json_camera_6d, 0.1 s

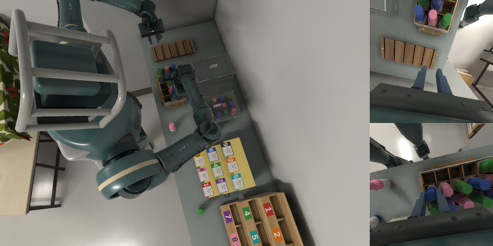R -51 -143 1181, -23 33 91, -28 -92 27, 25. L -152 -410 1183, 1 27 96, -96 26 -7, 25. Base. Camera 1973, 0 -28 -96
{"right": {"position": [-0.051, -0.143, 1.181], "rotation": [-0.932, 0.189, -0.308, -0.275, -0.924, 0.266], "gripper": 0.025}, "left": {"position": [-0.152, -0.410, 1.183], "rotation": [0.271, 0.925, -0.265, -0.963, 0.263, -0.066], "gripper": 0.025}, "base": [0.000, 0.000, 0.000]}

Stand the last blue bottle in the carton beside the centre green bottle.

{"right": {"position": [-0.051, -0.143, 1.180], "rotation": [-0.932, 0.189, -0.308, -0.275, -0.924, 0.266], "gripper": 0.034}, "left": {"position": [-0.151, -0.409, 1.183], "rotation": [0.262, 0.928, -0.266, -0.965, 0.255, -0.064], "gripper": 0.037}, "base": [0.000, 0.000, 0.000]}
